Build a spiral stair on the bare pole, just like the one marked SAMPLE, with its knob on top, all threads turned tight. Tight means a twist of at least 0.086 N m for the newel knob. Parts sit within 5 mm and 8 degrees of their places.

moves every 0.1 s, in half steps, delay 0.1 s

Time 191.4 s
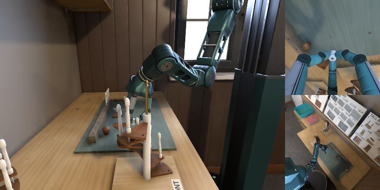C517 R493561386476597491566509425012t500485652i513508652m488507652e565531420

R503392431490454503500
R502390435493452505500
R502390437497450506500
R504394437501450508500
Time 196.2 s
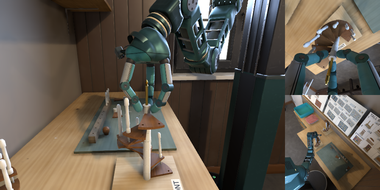C517 R505531336497598482594509534023t500479652i518510652m484509652e556513397

hold
hold
hold
R500486500
R500470500
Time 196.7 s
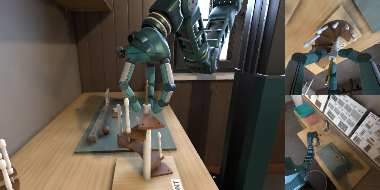C517 R505531337497598482594509534030t500477652i520512652m480512652e556513397

R500446500
R500430502
R500430502
R497444504498502500500t500502500i498499500m502499500
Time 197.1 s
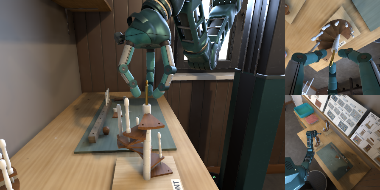C517 R505521337496598482594510534030t500477652i520512652m480512652e554508394

R484456520496506502500t500504500i497498500m504497500
R469466540497510504500t500504500
R454476568495516507500t500501500i499500500m501499499
R445486592493520507500t500504498i495497498m505497497
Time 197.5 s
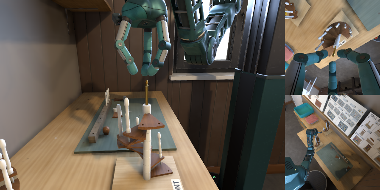C517 R503512339494598480594512531025t500479652i518511652m482510653e551504393

R446504610495520507500t500501500i499499500m501499500
R447518620499522506500t500501500i499499500m501499500
R452534627501524504500t500502500i497498499m503498499
R456546629502524500500t500503499
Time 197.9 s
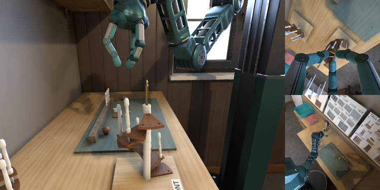C517 R490511363485596478597518514019t500482652i516509652m485509652e546511405

R458556628506522497500t500499500i501500500m499500500
R458558628507522495500t500498501i502501502m497502502
R458562624507524493500
R455562623507524491500
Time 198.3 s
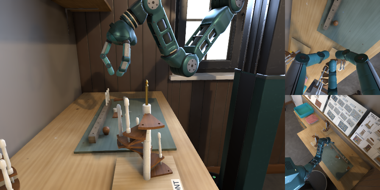C517 R481522391484597483599516498017t500482652i515509651m486508651e545519421

R453562621509524489500
R449560622509524489500
R447554622509524489500
R445550622509526489500
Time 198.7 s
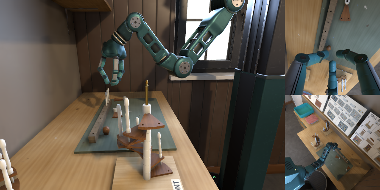C517 R471535418489599491598509481019t500482652i516509653m484509652e543522433

R447544622509526489500
R452540615507522491500
R460532600505518493500
R470526581505516495500
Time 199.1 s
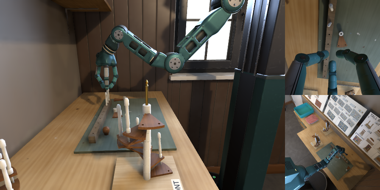C517 R460546444498600497593501464019t500482652i516509653m484509652e537518444

R480520551
R487518528504506499500
R496512513
hold
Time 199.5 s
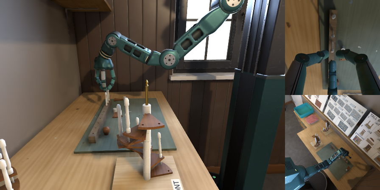C517 R456551457501600499590499456019t500482652i516509653m484509652e533515449

hold
hold
R500508498
R499518496
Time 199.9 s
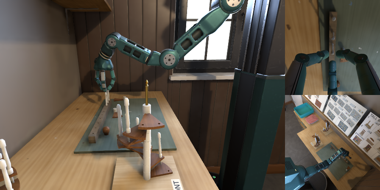C517 R455551458500600500590500456019t500482652i516509653m484509652e533515449

R499528496
R500534498
R500532500
R500524500
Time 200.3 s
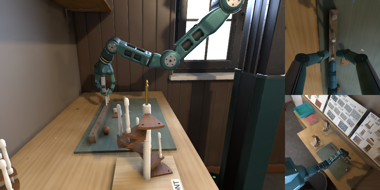C517 R455558457501600500590499456019t500482652i516509653m484509652e535516448

R500512500
R500504500
hold
Rt500502500i497498500m502499500
Rt500504500i495497500m504498500
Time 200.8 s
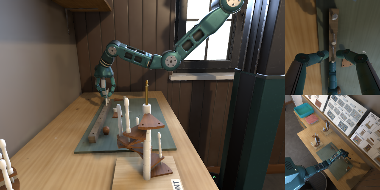C517 R455560457500600500590500456019t500482652i516509653m484509652e535517448

Rt500504500
Rt500504500i495497500m504497500
Rt500504500i495497500m504498500
Rt500504500i495497499m504497500
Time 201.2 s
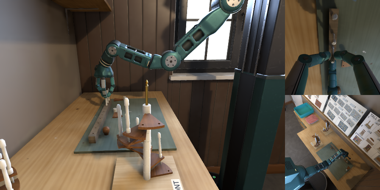C517 R455560457500600500590500456008t500487652i510506653m489506653e535517448

Rt500504500i495497499m505497500
Rt500501500i498499499m501499499
Rt500503498i495497497m505497497
Rt500507496i491495494m509495494
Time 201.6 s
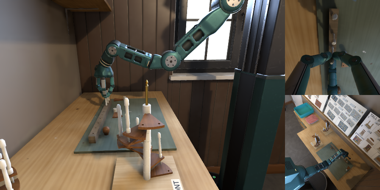C517 R455560457500600500590500456003t500489653i507504653m491505653e535517448

Rt500508495i489494493m511493493
hold
hold
hold
R500486500
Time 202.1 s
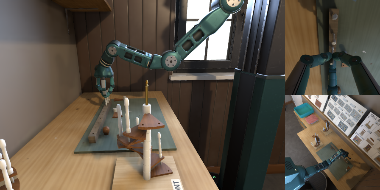C517 R455560457500600500590500456001t500490651i506503652m492505652e535517448

R500472500
R500460500
R500458498
R500468484498496500500
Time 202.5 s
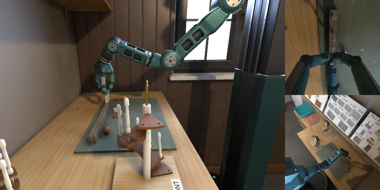C517 R455555457500600500590500456001t500490651i506503652m492505652e534516448

R500482466496494501500
R500486441494492501500
R500484419492488501500
R500478391488484504500
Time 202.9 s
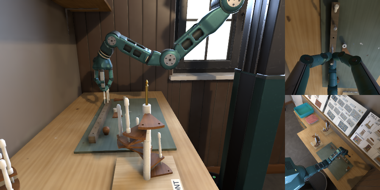C517 R455550450500600497591499459001t500490651i506503652m492505652e533515446

R500472373487480506500
R502466363487480506500
R506460362487480506500
R510458362487480506500
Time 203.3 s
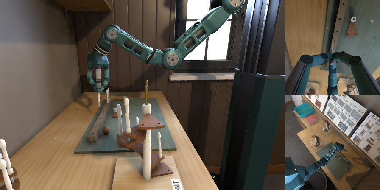C517 R455545428497599490596500470001t500490651i506503652m492505652e533514436

R512454361487478506500
R517452365489480507500
R521448364489480507500
R527446367489480507500
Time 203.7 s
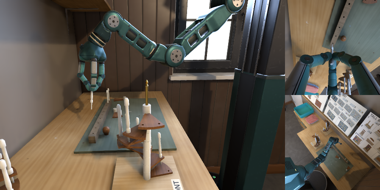C517 R457534394494598480599503487001t500490651i506503652m492505652e533509424

R531444369491480507500
R538444370491480507500i491494495m510493494
R542442372493480505500m510493494
R550442375495480505500m510493494
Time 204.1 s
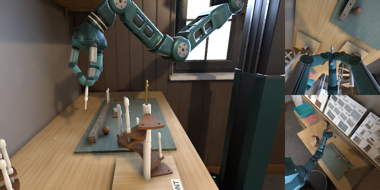C517 R464522365493596472600508502001t500490651i506503652m492505652e534503411

R557442378497478506500m510493493
R562448385501478506500m510493493
R567454395506478503500m510493493
R569466412510480501500m510493494
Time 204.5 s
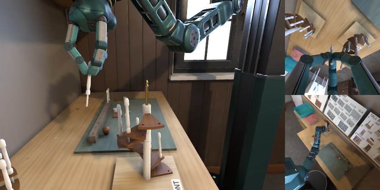C517 R474512341494595469598512515001t500490651i506503652m492505652e538493396

R568478431514482500500m510493494
R566494447520480499500m510493494
R562506464524480499500m510492494
R558520480528482496500m510492494
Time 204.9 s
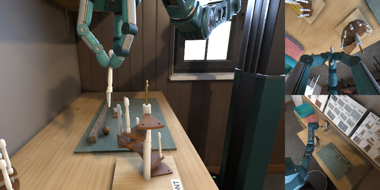C517 R490506323497598480594509533001t500490651i506503652m492505652e544484385

R550530494528486494500m510492494
R534532502522490495500m510492493
R517524506512494496500i491494494m510492493
R507512505i491494494m510492493
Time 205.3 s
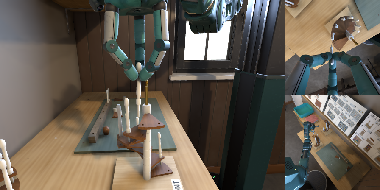C517 R501511321502600499590499544001t500490651i506503652m492505652e549480379

R501504504502500500500m510492494
R500500500i492494495m510492494
Ri492494495m510492494
Ri492494495m510492493
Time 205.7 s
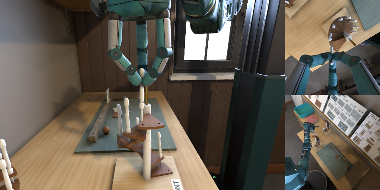C517 R502513321502600501590497544001t500490651i506503652m492505652e550480379

Ri492494495m510492493
R501504504498500498500i492494495m510492493
R501508506i492494494m509492493
R501512506498500498500i492494494m509492493
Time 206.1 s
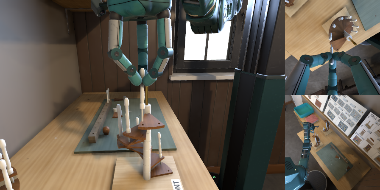C517 R502513321503600501590497544001t500490651i506503652m492505652e550481379

R500510502t500507497i492494495m509492494
R500510500i492494495m509492494
R500510500i492494495m509492494
Ri492494495m509492494
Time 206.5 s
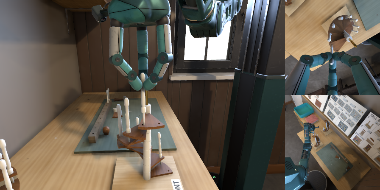C517 R502515322503600500589497545001t500490652i506503652m492505652e550483380

Ri492494495m509492494
Ri492494495m509492494
R498506500i492494495m509492494
R498504500i492494495m509492493
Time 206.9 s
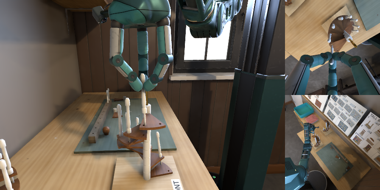C517 R502515322503600499589497545001t500490652i506503652m492505652e550483380

R500498502i492494495m509492493
R500490502i492494495m509492494
R500490500i492494495m509492494
Rt500508496i492494495m509492494
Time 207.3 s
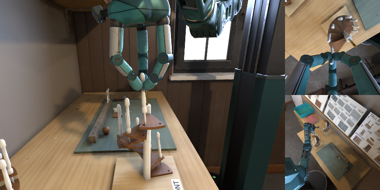C517 R502515322504600500590497544001t500490652i506503652m492505651e550483380

Ri492494495m509491494
Ri492494495m509491494
Ri492494495m509491494
R502500500501500504500i492494495m509491494
